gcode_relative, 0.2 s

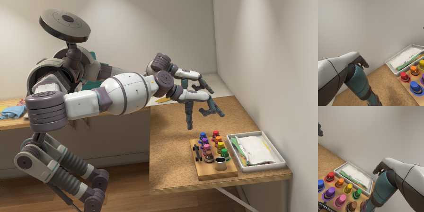R 737 -385 220, 25 1 -97, 97 5 25, 85, tips 21 -14 152, 21 128 153, 9 55 93. L 745 -68 217, 25 -2 -97, -97 4 -25, 86, tips 21 14 152, 21 -130 153, 9 -54 92. Base. Camera 589 -1621 759, -3 94 -34, 99 -2 -13

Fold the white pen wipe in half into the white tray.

T1 G91 G1 X-15.2 Y9.6 Z0.6 A0.0 B-0.1 C-0.3 S84.8
T2 G91 G1 X-13.5 Y28.7 Z1.1 A0.0 B0.0 C0.0 S85.4
